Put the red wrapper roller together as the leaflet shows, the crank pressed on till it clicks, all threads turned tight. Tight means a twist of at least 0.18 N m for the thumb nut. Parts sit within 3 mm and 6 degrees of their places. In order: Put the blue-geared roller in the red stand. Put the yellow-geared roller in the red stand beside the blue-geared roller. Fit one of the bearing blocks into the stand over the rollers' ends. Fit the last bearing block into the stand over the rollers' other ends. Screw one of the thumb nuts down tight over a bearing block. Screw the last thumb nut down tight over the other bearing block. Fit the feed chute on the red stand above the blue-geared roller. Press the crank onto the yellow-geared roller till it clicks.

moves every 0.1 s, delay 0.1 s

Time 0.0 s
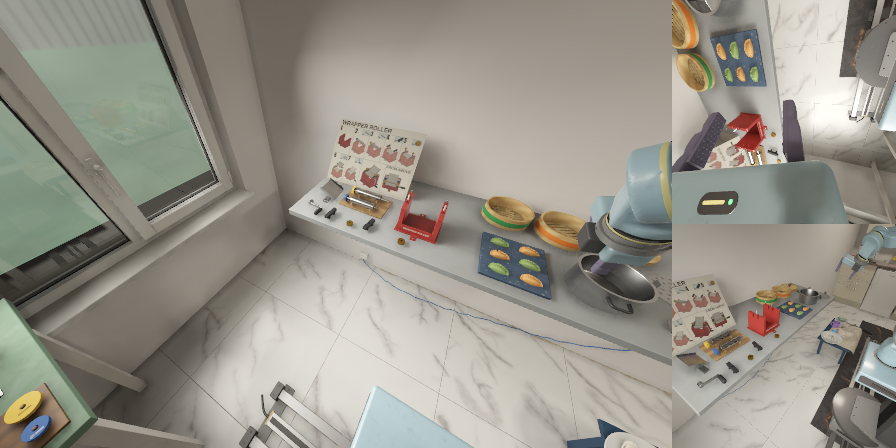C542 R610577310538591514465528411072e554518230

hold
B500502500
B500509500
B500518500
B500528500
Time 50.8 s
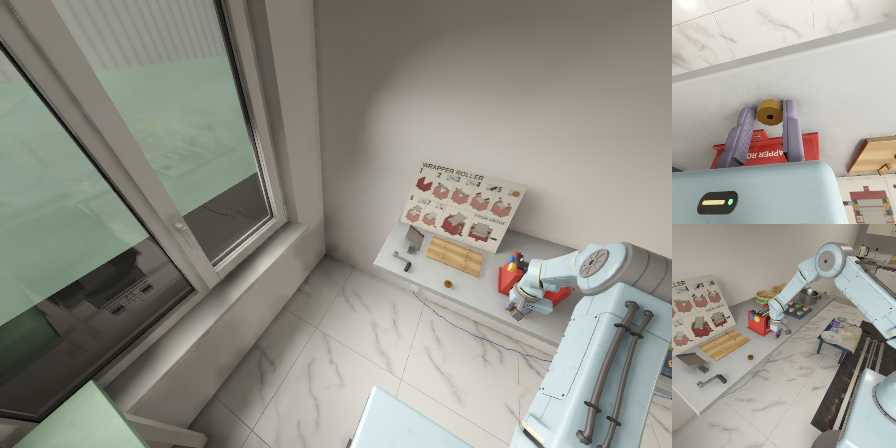C542 R650687348500600500413500549033e618576302

hold
hold
hold
hold
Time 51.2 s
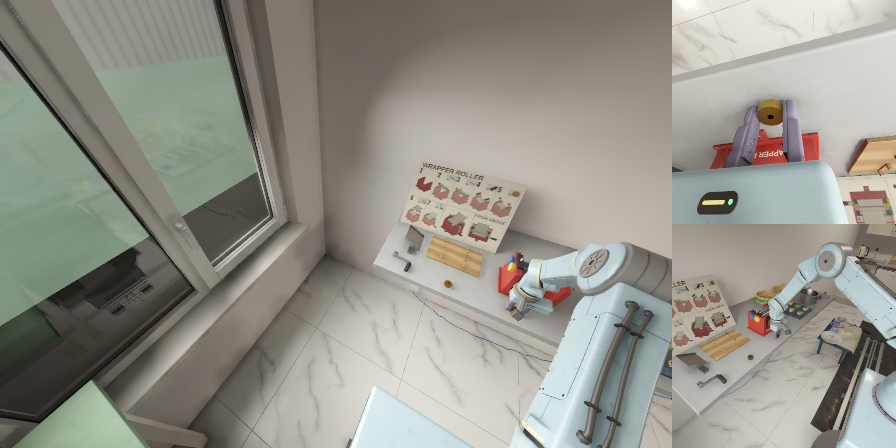C542 R650687348500600500413500549026e618576302

hold
R500495500
R500488500500498500500
R501475500500490500500
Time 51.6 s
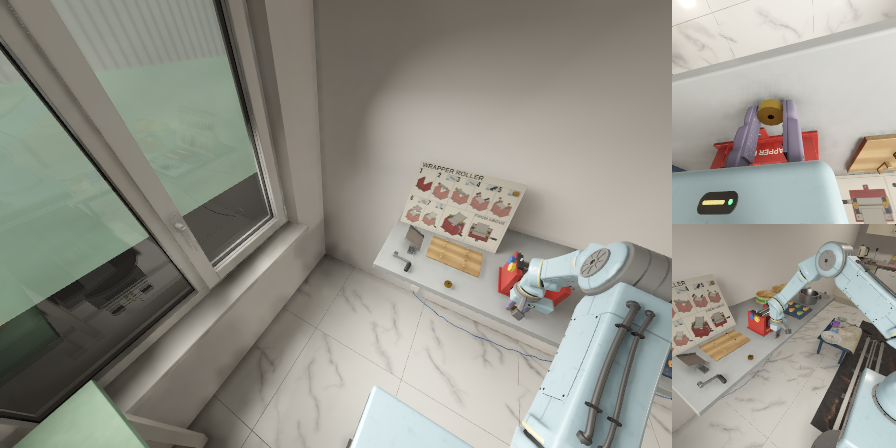C542 R650685348500600500413500549026e618575302

R501464501500480500500
R501457502500470500500
R502454503500463500500
R505456508500461500500
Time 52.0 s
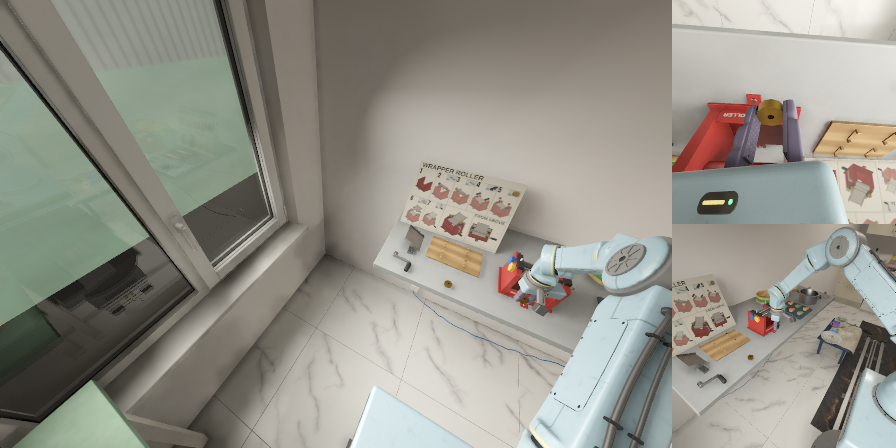C542 R650669348500600500401500514026e617567297

R508460514500460500500
R513465522499459500500
R515471525499463500500
R512481520500473500500
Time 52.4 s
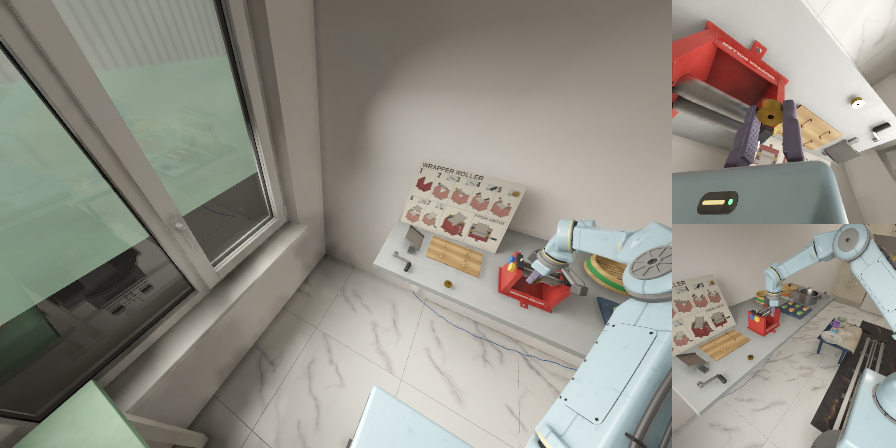C542 R655652356500600500411500455026e618563292

R506491511500486501500
R502496504500494500500
hold
R500500500
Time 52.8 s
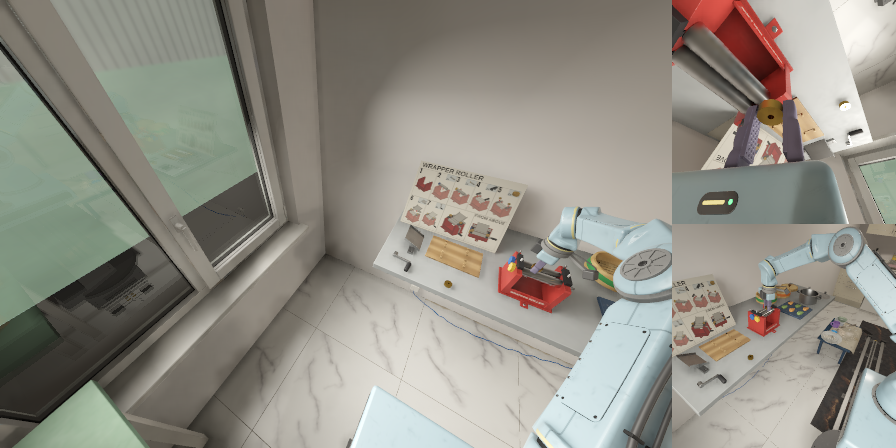C542 R657648360500600499421500438026e620567294

hold
B500499500
B500492500
B500479500
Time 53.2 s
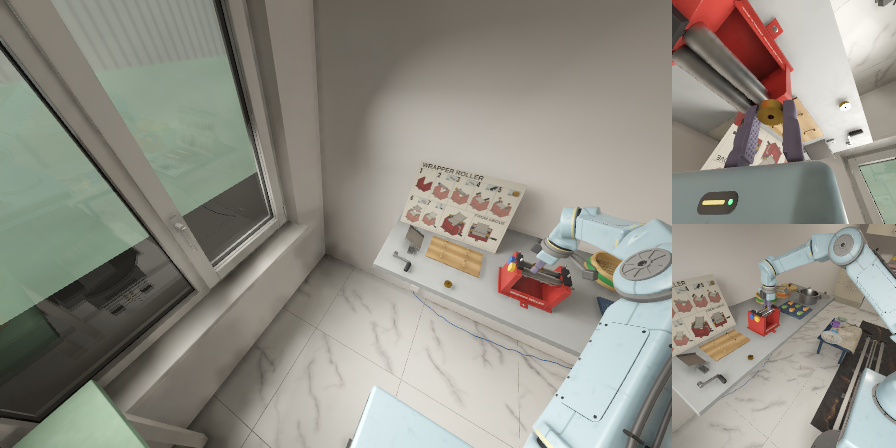C542 R657648360500600500421500438026e620567294

B500465500
B500453500
B500447500
B500444500
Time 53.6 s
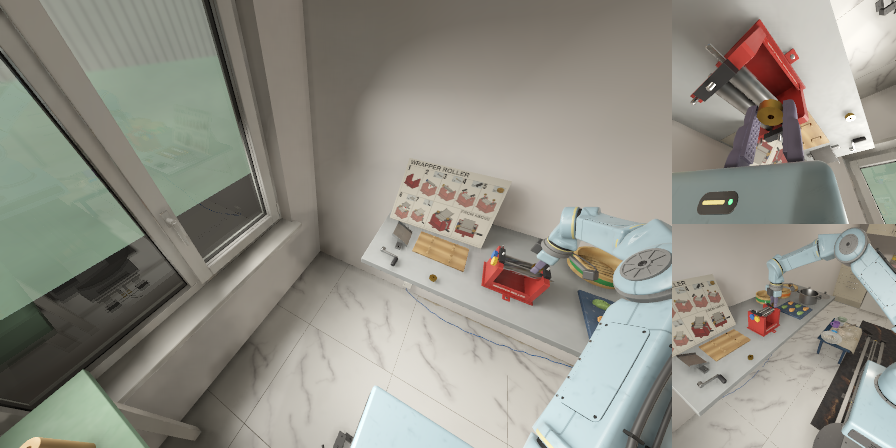C542 R657648360500600499421500438026e617567296

B500445500
B500452500
B500462500
B500476500
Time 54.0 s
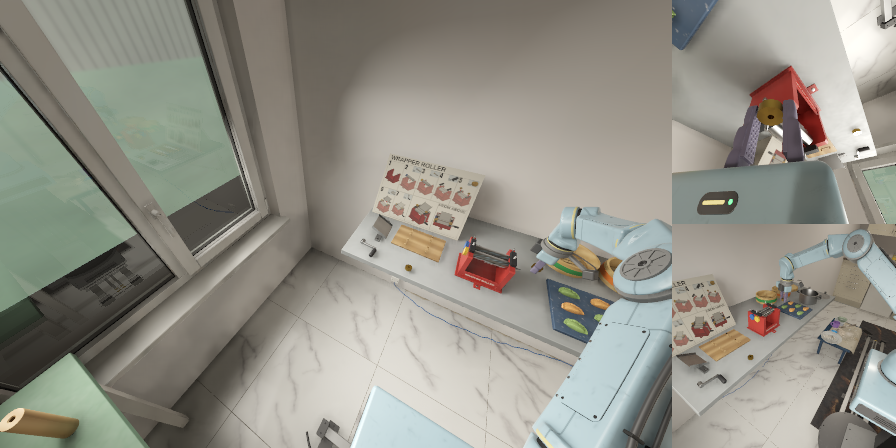C542 R657648360500600500421500438026e619567294

R498499501500500500500 B500490500
hold
hold
hold
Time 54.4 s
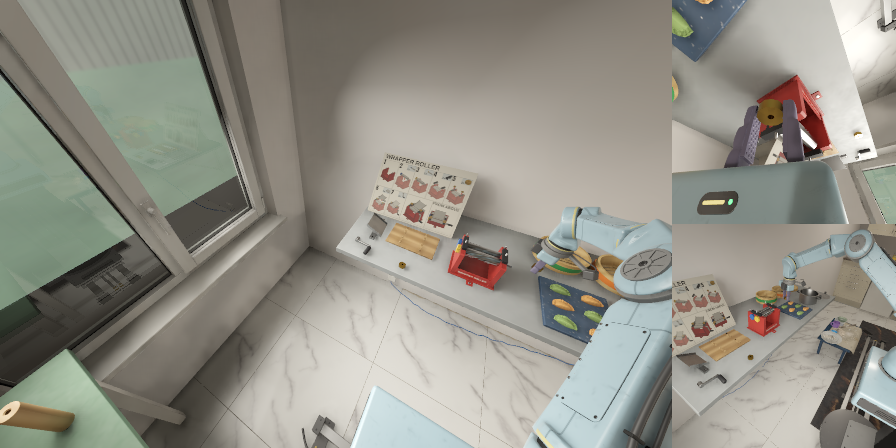C542 R657648360500600500421500438026e620567294

hold
hold
hold
R499499504500493500500
R498498509500484500500
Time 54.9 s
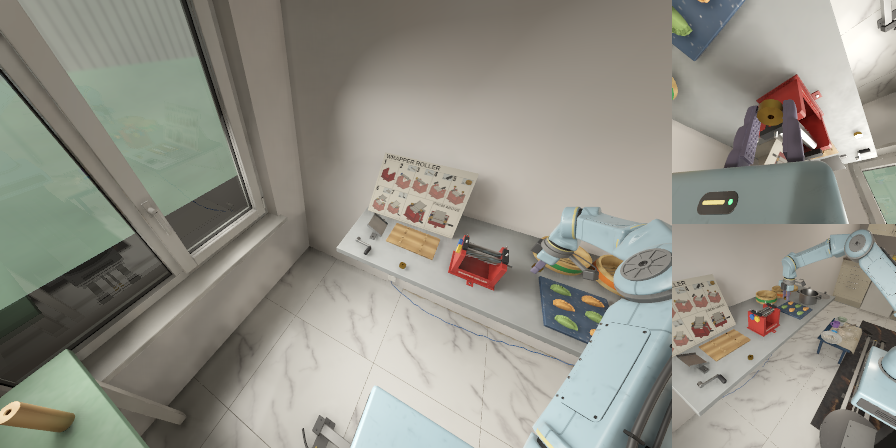C542 R657648360500600500421500438026e620567294

R496498516500472500500
R494497522500462500500
R494497524500459500500
R494496524500458500500
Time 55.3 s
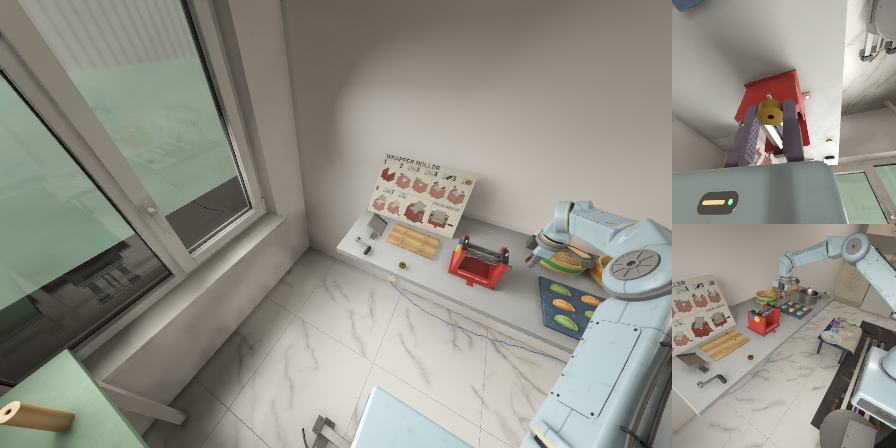C542 R656647366500600500451500413026e620571297

R494498522500461500500
R495500520500464501500
R496504516500472501500
R498507510500482500500
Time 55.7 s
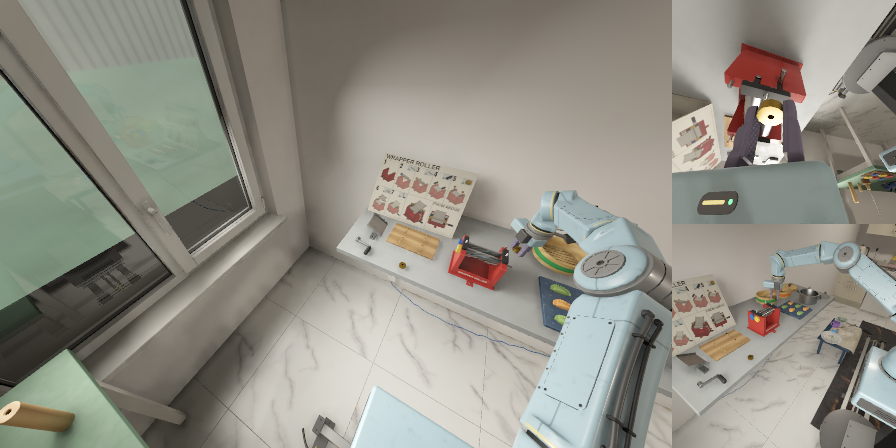C542 R653646376500600500510500400026e619579304

R498508505500491500500
R499507502
R500506499
R500504499
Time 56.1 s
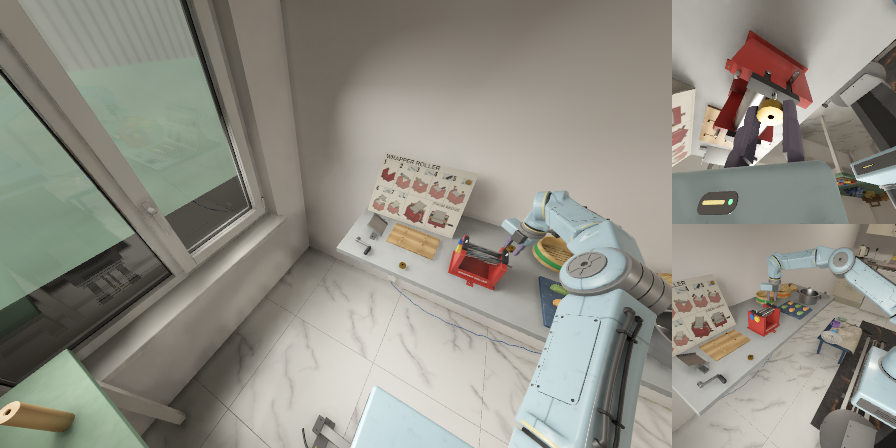C542 R652649379500600500527500404026e618583306

R500502500
hold
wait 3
R500501500
R499502499
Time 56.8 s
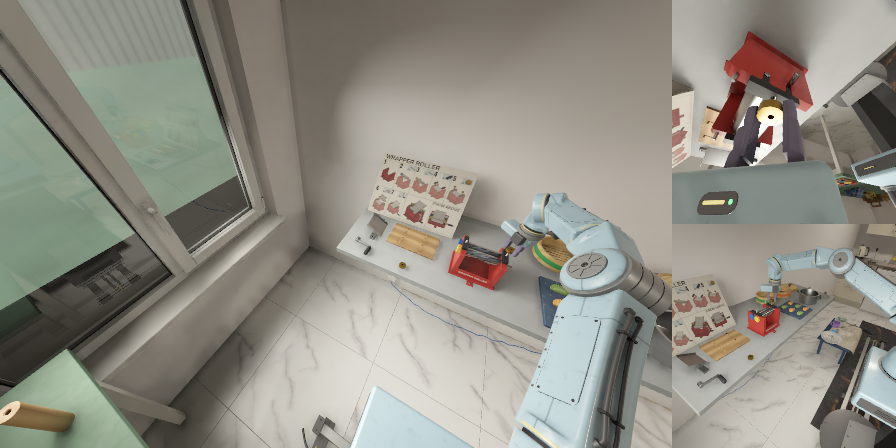C542 R652650379500600500526500404026e619584306

R498503499501504500500
R497503499501511500500
R497505499500516500500
R498505500500518500500
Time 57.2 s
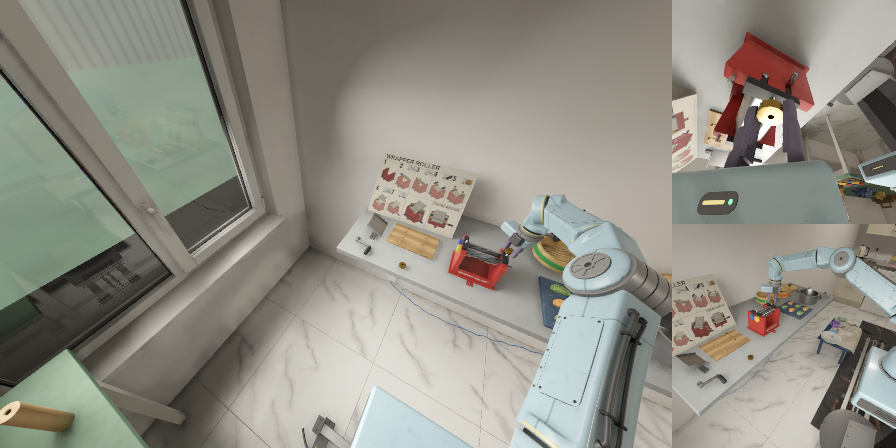C542 R651652379500600500519500402026e619583306

R498504500500518500500
R498504500500518500500
R498503500500514500500
R499501500500507500500
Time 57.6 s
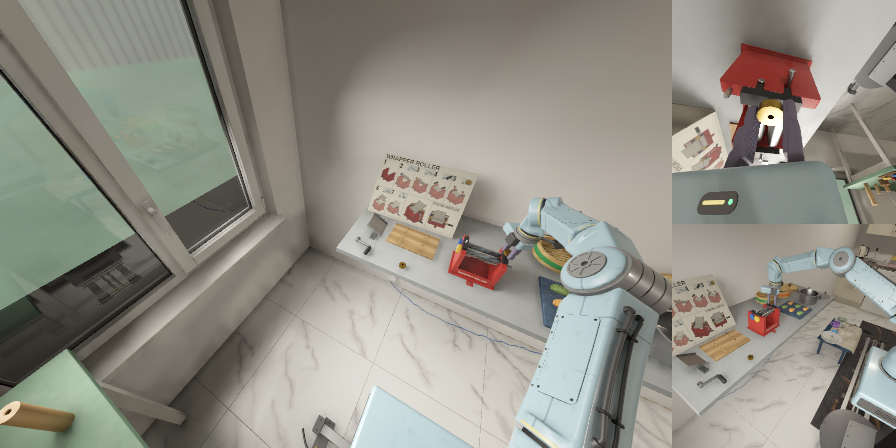C542 R651654378500600500491500400026e618582306

hold
hold
R498501500500513500500
R497501501500527500500
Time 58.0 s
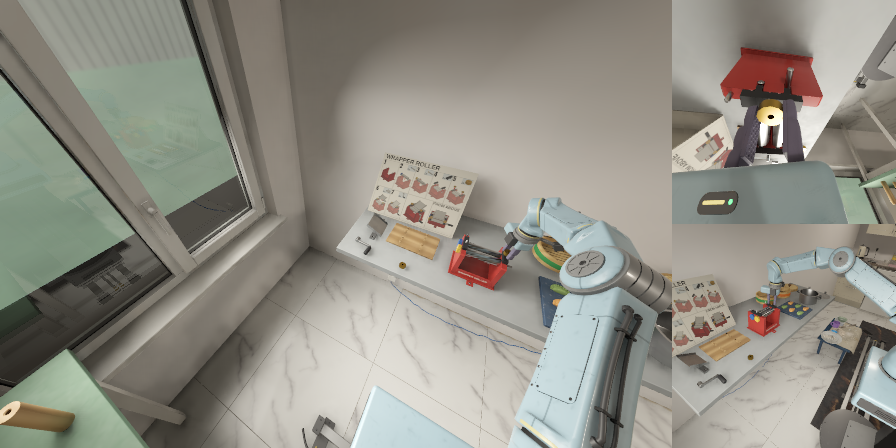C542 R650654379500600500485500401026e618582306

R496501502500538500500
R495501503500546500500
R495501504500550500500
R496501505500552500500e494502505
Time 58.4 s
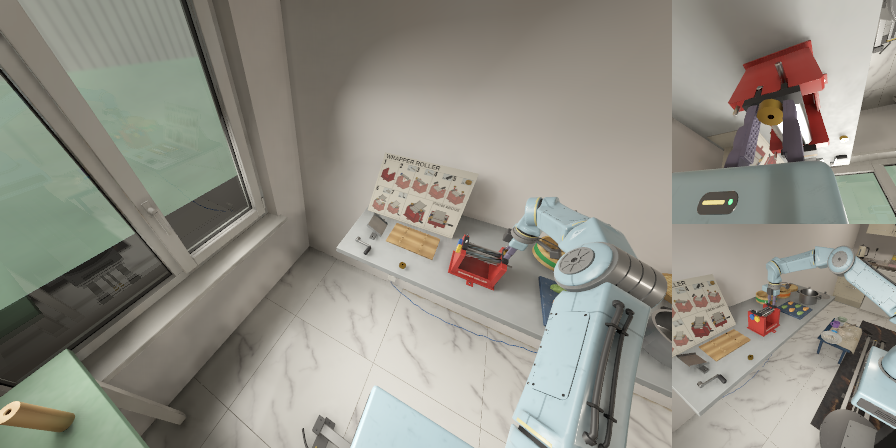C542 R649654379500600500436500423026e615581308

R497501505500551500500
R498501506500553500500
R499501506500555500500
R500500506501555500500
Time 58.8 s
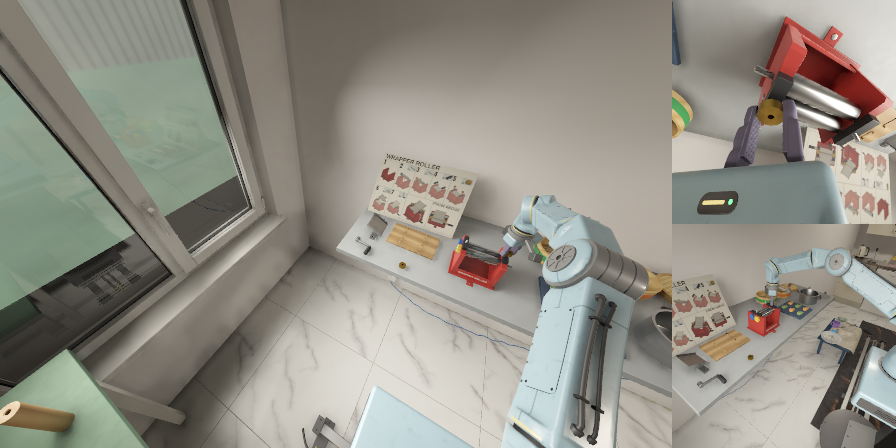C542 R648654382500600500400500492026e612583311

R501500506500555500500
R502500505500555500500
R503500505500555500500
R504500504500554500500
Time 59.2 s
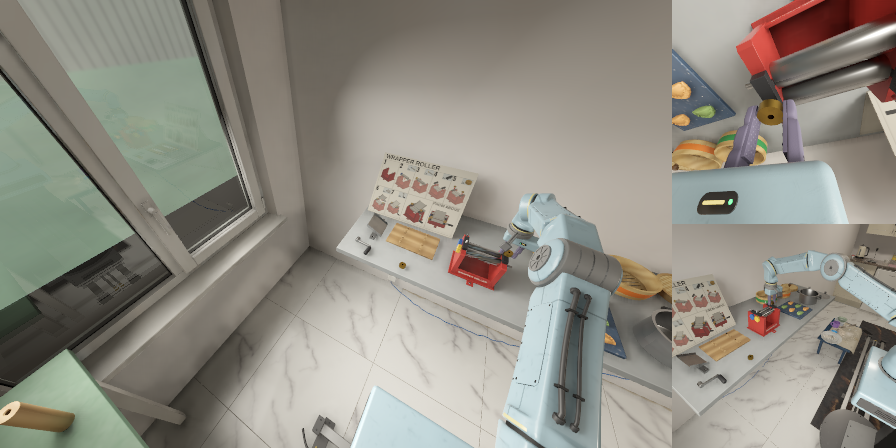C542 R649654384500600500427500569026e609586315

R504500503501555500500
R505500502501554500500
R505500501500553500500
R504500500501553500500
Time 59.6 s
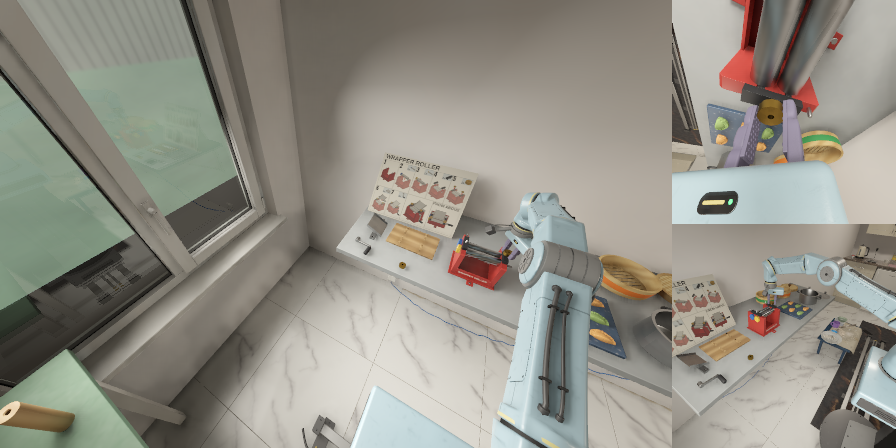C542 R651654385500600500501500600026e607590317

R504500499501552500500
R503500498501552500500
R503500497501552500500
R502500496501552500500
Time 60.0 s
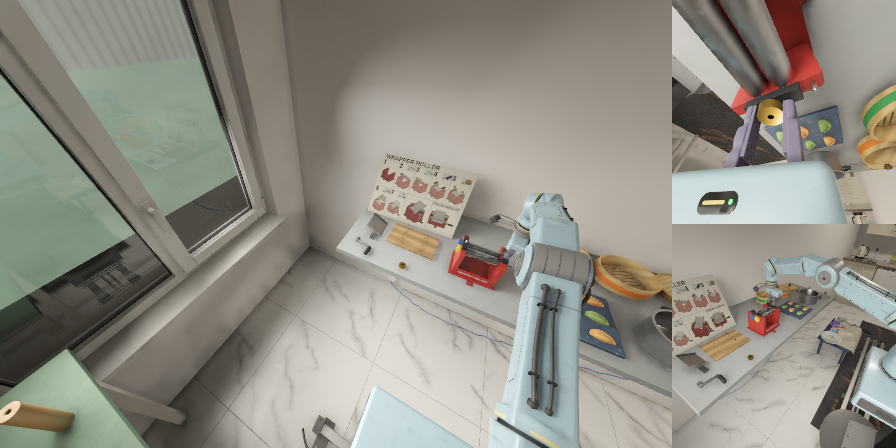C542 R654654384500600500573500569026e607591318

R501500496501552500500
R500500496501553500500
R499500496501552500500
R498500496501548500500
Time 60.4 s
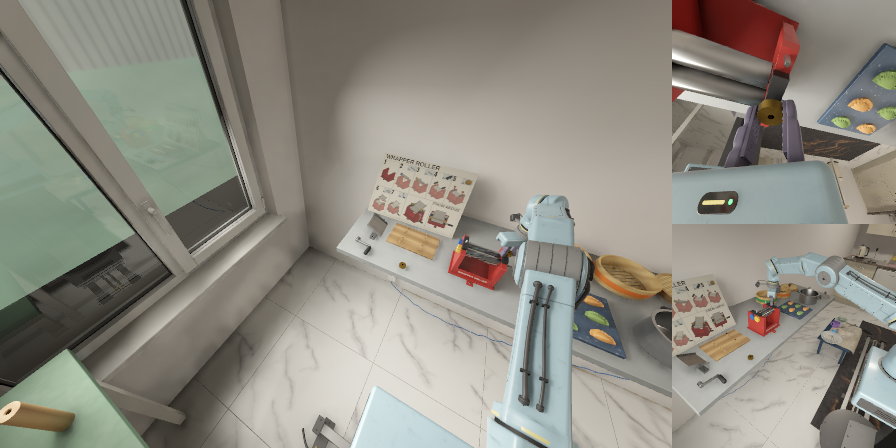C542 R654654382500600500600500495026e604590319

R498500497501542500500
R498500498501531499500
R499500500500515499500
R500500501500504500500
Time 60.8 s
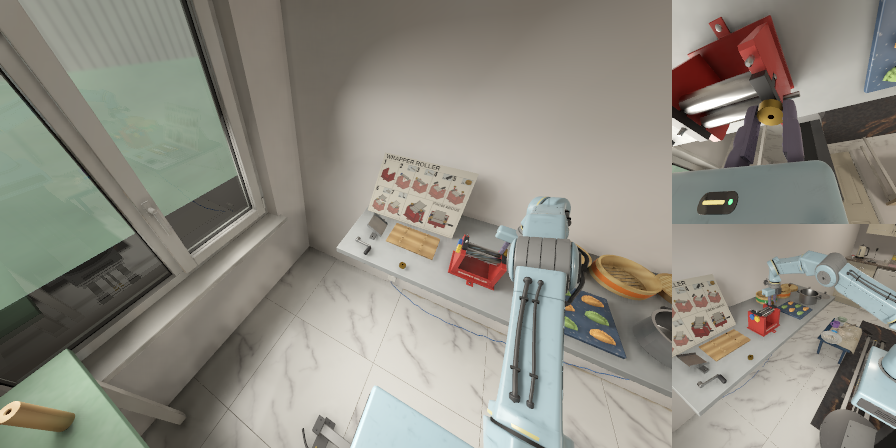C542 R654654380500600500579500438026e600587320

R500500501
hold
R501500501500496500510
R503499501500484500509
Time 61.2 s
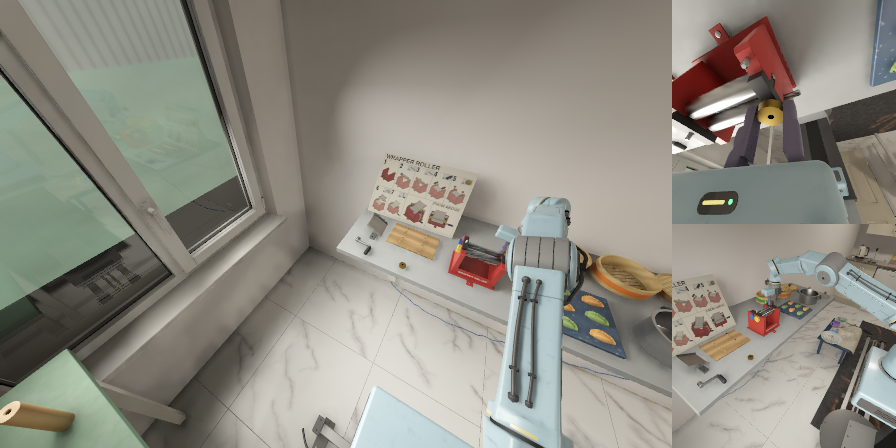C542 R654654380500600500577500436026e600587320

R504499502500471500500
R504499504500459500500
R503500506500451500500
R500500507500449500500
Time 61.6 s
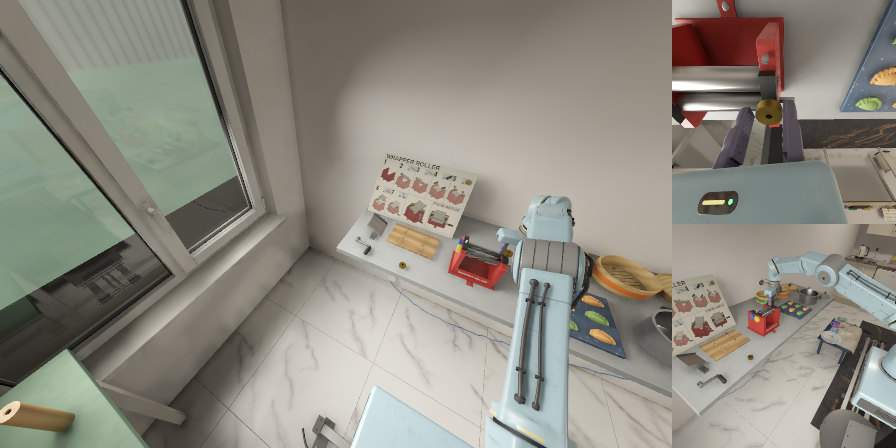C542 R655654381500600500598500481035e603588319

R499500507500449500500
R498500507500448500500
R497501507499448500500
R495500506499449499500
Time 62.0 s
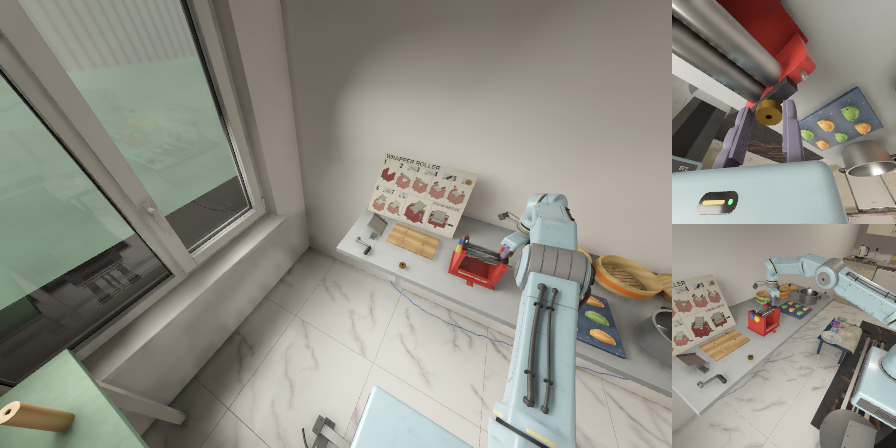C542 R654654384500600501583500556035e606592318

R494500505500449500500
R493500503500448500500
R493501501500448500500
R492500501500446500500
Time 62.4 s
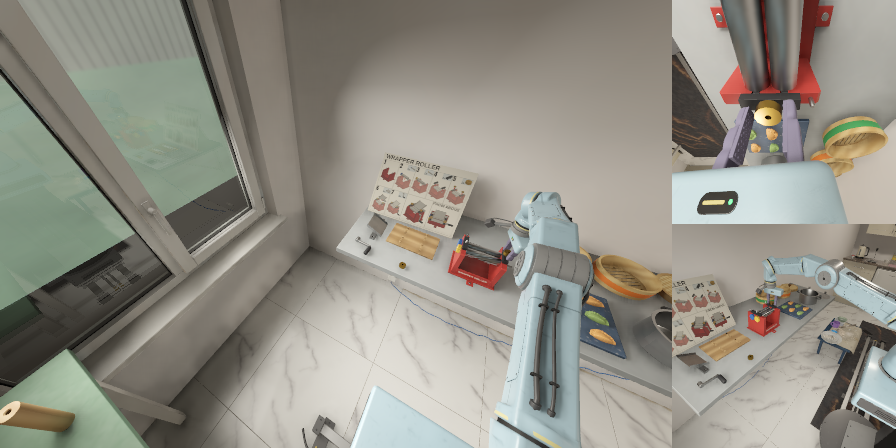C542 R652654386500600501519499598035e607592318

R493499499499445500500
R493500497499446499500e504488493
R493500496500446500500e504485490
R494499495500445500500e504486491
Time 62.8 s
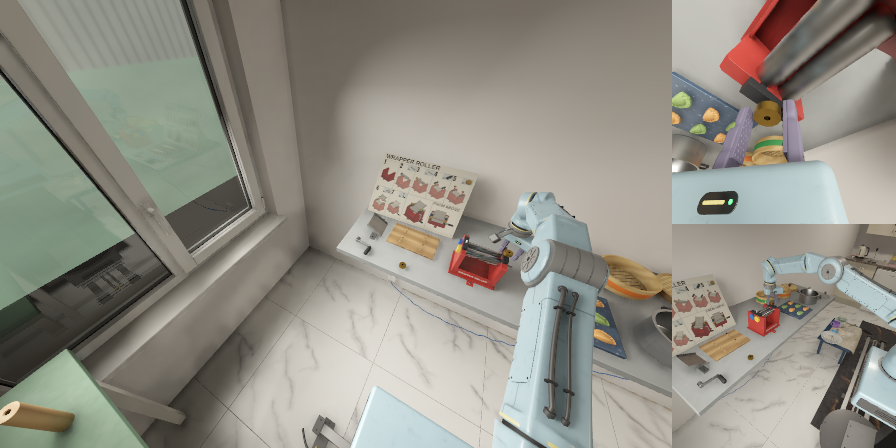C542 R649654385500600500449500586035e608588316

R496500494500446500500
R497500493500447500500
R499500492500446500500
R500500492500446500500
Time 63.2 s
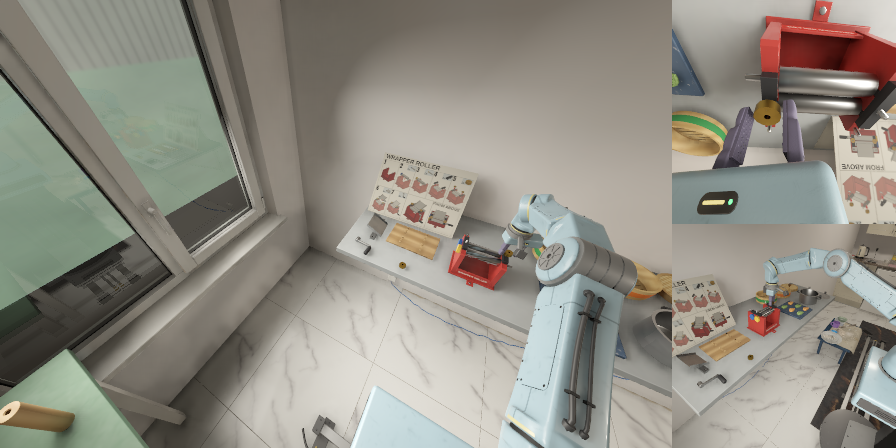C542 R647654382500600500401500510035e610583312

R502500493500447499500
R503500493500448499500
R504500494499449500500
R506500495499450500500
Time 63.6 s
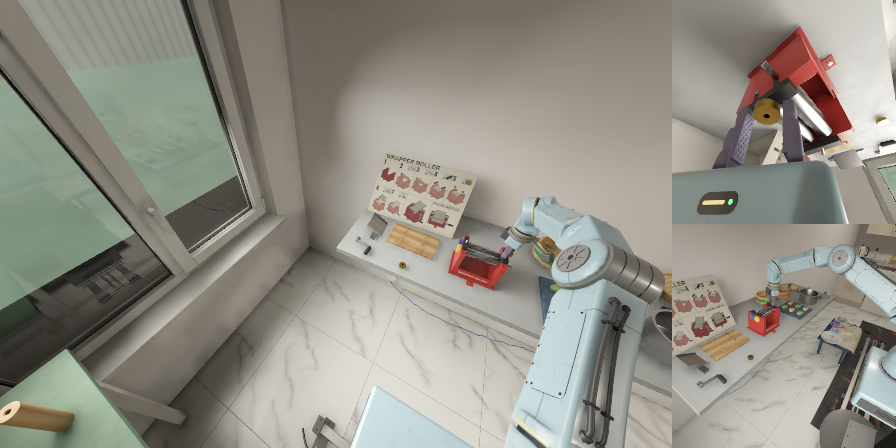C542 R647654380500600501418501443035e614580308

R506500496500450500500
R507501497500451500500
R507501499500453500497
R506500502500459500500
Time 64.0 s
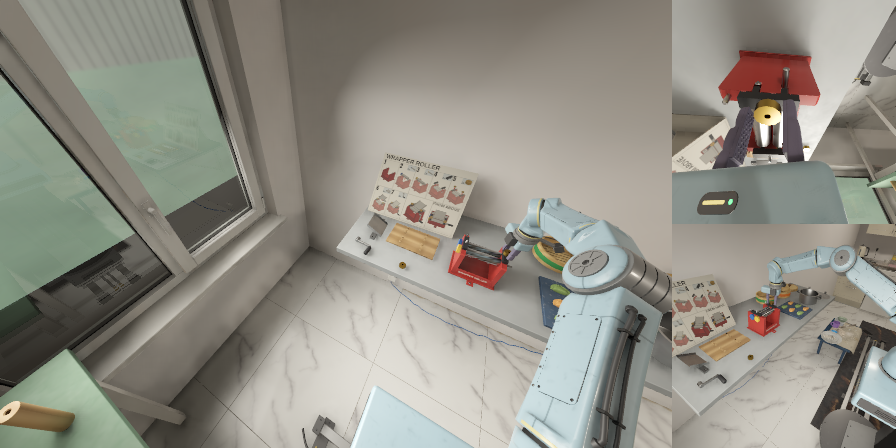C542 R650654378500600500489500401035e618581306

R504499503500468500490
R502500502500483500500
R500501501
hold
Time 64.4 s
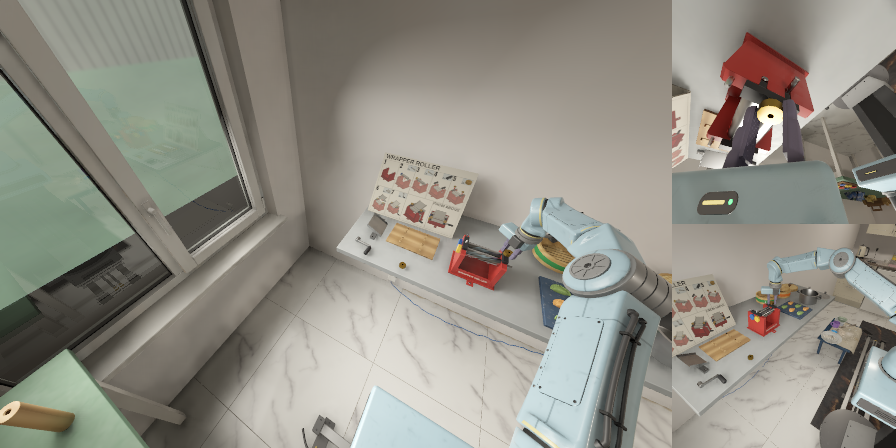C542 R652654379500600501527501404027e619583306

R499501501500503500495
R498501500500515500500
R496501500500528501500
R495501501500539501500
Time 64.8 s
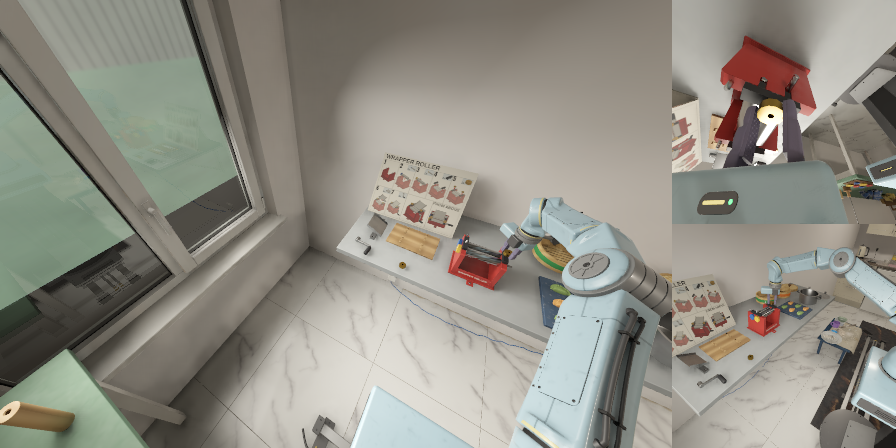C542 R651654379500600501512501401027e619583306

R494501501500546500500
R494501502500548500500e495497503
R495501503500550500500
R495501504500549500500
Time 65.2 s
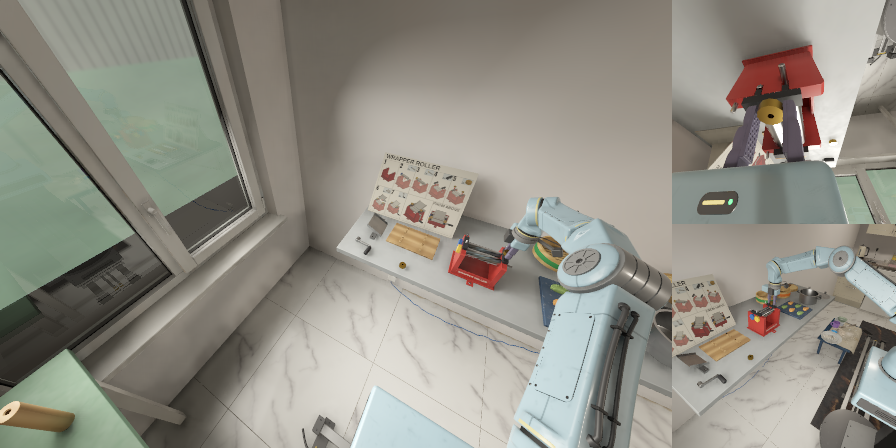C542 R649654379500600500445500417027e616581307

R496501505500550500500
R497501506500552500500
R498501506501553500500
R499500506501553500500
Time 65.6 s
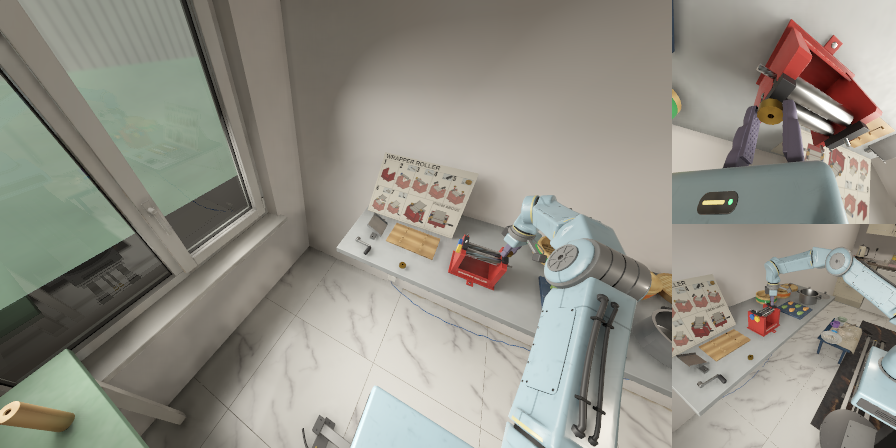C542 R648654381500600500402500480027e613582310

R500500506500554500500
R501500506500554500500
R503500505500554501500
R504500505500554501500
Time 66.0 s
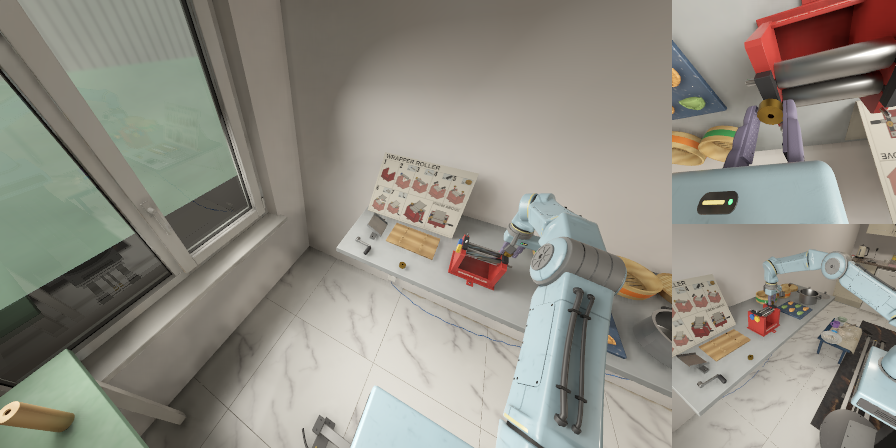C542 R648654384500600500418500558027e609584314

R504500504501555500500
R505500503501554500500
R505500501500555500500
R505500500500554500500
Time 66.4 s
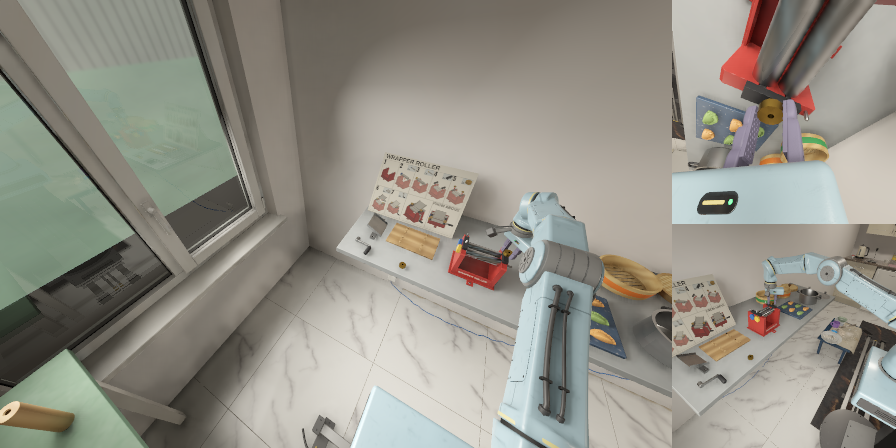C542 R651654385500600500488500599027e607589317

R505500499501552500500
R505500498501553500500
R504500496501552500500
R503500496501551500500
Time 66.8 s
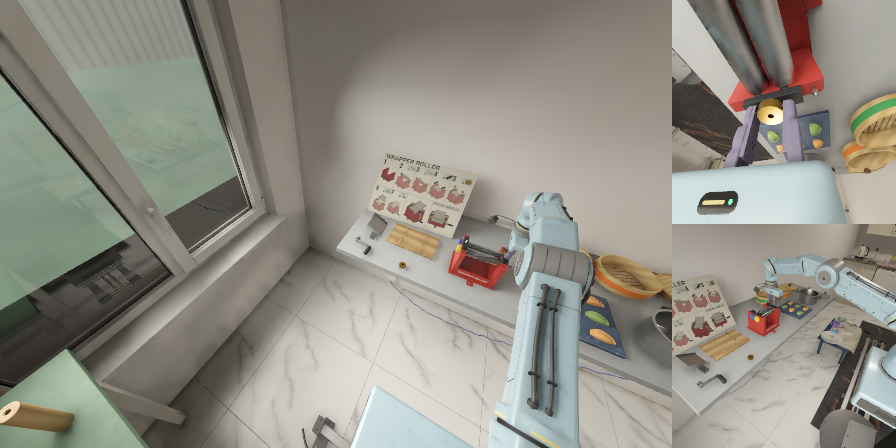C542 R653654384500600500563500577027e606592318

R502500495501552500500
R501500494501551500500
R500500494501552500500e496490500
R498500494500552501500
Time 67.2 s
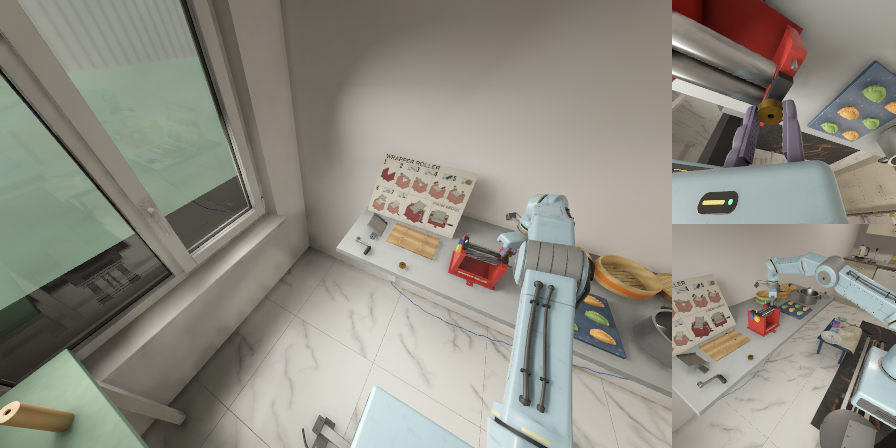C542 R654654382500600500600499510027e605590319

R498500494500550501500
R497500495500543500500
R497500496500532500500
R498500498500518500500
